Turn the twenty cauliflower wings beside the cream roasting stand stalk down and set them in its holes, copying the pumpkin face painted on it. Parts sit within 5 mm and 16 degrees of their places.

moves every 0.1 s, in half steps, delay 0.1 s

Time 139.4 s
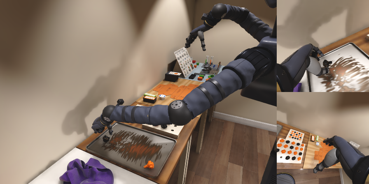C523 R587550529500600500435500576096t515488623i521606624m504606625r487607622l472604602e664508564 L460653465517595528586500449030t515484624i515422626m506456574r490460566l478461560e542588404

L500514500
hold
hold
hold
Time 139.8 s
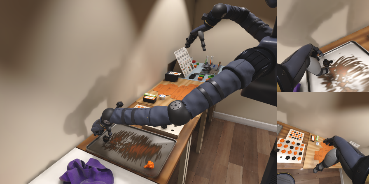C523 R587550529500600500435500576096t515488623i521606624m504606625r487607622l472604602e664508564 L461654465516595528586500449030t515484624i515422626m506456574r490460566l478461560e542589405

L500516503
L500532503
L500534503
L499528498t500496500i500504500
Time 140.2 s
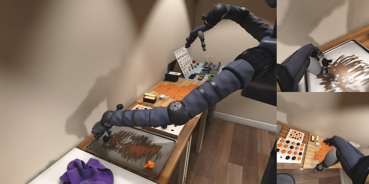C523 R587550529500600500435500576096t515488623i521606624m504606625r487607622l472604602e664508564 L460660465517595528586500448030t515484624i515422626m506456574r490460566l478461560e542591409

L499518498t500488500i500512500
L500510500t500488500i500512500
Lt500499500i500502500
Lt500496499i500505499m500500498r500499498l501500498
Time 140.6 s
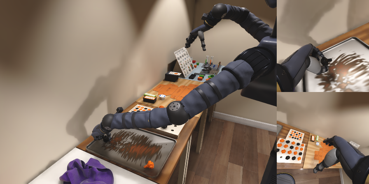C523 R588550529500600500435500576096t515488623i521606624m504606625r487607622l472604602e664508564 L460662465516595528586500449021t515478625i515428626m506456574r490460566l478461560e542592411

Lt501494498i501507498m500500497r500500497
Ll501499497
L503496500t500490498i501510498m500500497r500500497
L507476503m500500497r500500497l501500497
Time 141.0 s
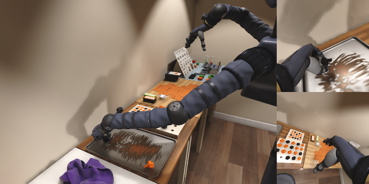C523 R587550529500600500435500576096t515488623i521606624m504606625r487607622l472604602e664508564 L460662465517595527586500448020t515478624i516430625m506456571r490460563l479460557e542592411

L515452504m500500497r500500497l500500498
L537438511493504505500m500500497r500500497l500500498
L560434519487510509500m500500497r500500497l500500498
L584440526479516515500
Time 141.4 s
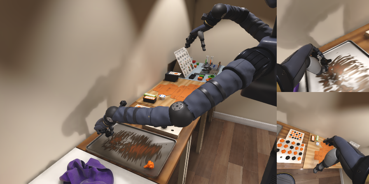C523 R587550529500600500435500576096t515488623i521606624m504606625r487607622l472604602e664508564 L470649467512597520583501445019t515477624i515431625m506456567r490460559l479460554e543585397

L602450533471520521500m500500497r500499497l500499498
L616458540466524524500
L626466543465526527500
L632476544466526531500m500499498r500499499l500499499
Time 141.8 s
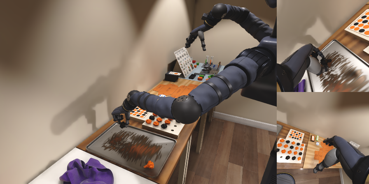C523 R587550529500600500435500576096t515488623i521606624m504606625r487607622l472604602e664508564 L491641474497600497574500432019t515477624i515431625m506456565r490459557l478459552e544575387

L633482543467526533500e499518513
L632488541468526535500
L632494541471526535500r499498499
L632502541473526538500
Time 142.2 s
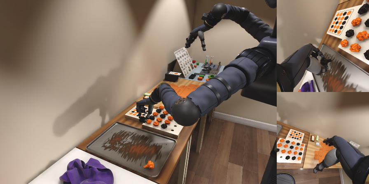C523 R587550529500600500435500576096t515488623i521606624m504606625r487607622l472604602e664508564 L518638482469592477559500420019t515477624i515431625m506455563r490458556l478458551e544583393

L632508541474526540500
L633514539476524539500
L631522537478522538500e543590585
L618528532485518530500e547576577
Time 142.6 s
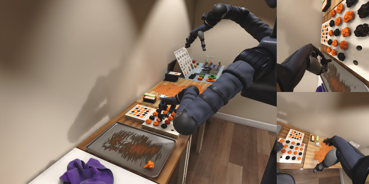C523 R587550529500600500435500576096t515488623i521606624m504606625r487607622l472604602e664508564 L546641490440574471544500410019t515477624i515431625m506455563r490457556l478458551e551603409

L598534529493510517500
L571538521
L545538512
L523532505
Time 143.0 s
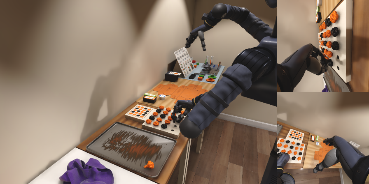C523 R588550529500600500435500576096t515488623i521606624m504606625r487607622l472604602e664508564 L562648495433568471540500408019t515477624i515431625m506455563r490457556l478458551e561614419

L508520501
L502510499
hold
hold
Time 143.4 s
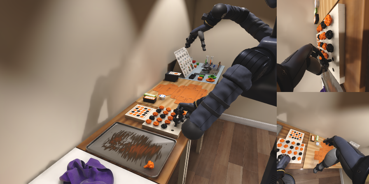C523 R587550529500600500435500576096t515488623i521606624m504606625r487607622l472604602e664508564 L563651495433568471540500408019t515477624i515431625m506455563r490457556l478458551e562615419

hold
L498508501503502500500
L500518503504502499500
L500522500504500499500
L502520499
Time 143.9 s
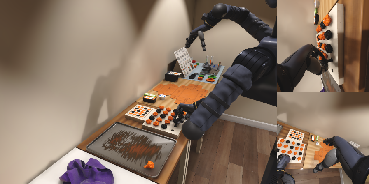C523 R587550529500600500435500576096t515488623i521606624m504606625r487607622l472604602e664508564 L563654495433569473539502408019t515477624i515431625m506455563r490457556l478458551e562615417

L502518499t502491498
L501514502t501493499i500506499
L500510500t500498500i500502500
L500506500t499501500i500499500
